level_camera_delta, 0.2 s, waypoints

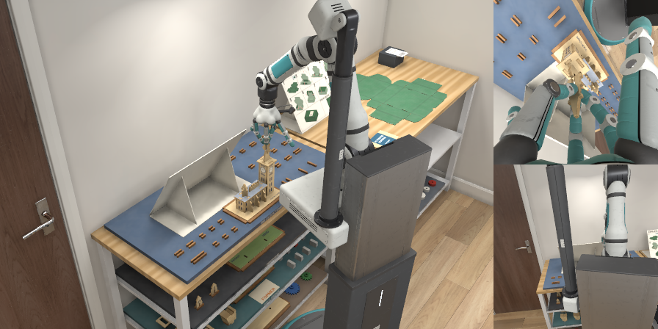R 66 1179 1820, -1 100 -7, -66 -6 -75, 3, tips 0 -9 145, 100 -33 140, 6 7 146, -6 8 147, -100 -32 140. Base. Camera 1461, -1 58 81, 100 1 0

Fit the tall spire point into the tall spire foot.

R500502499500500500497t499513492i500500500m489485487r510489491l499500500 B500500500
